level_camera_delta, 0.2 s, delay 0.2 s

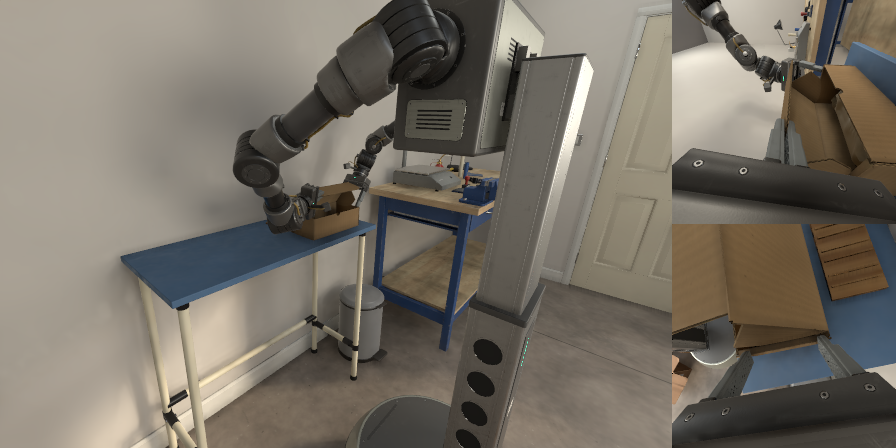R 67 339 1346, -35 86 -38, -74 0 68, 90. L -50 258 1125, 38 -7 92, -15 98 13, 2. Base. Camera 431, 1 31 95, 100 -3 0

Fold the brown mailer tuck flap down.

R500508500501500499501 L500495502493502492498 B500500500
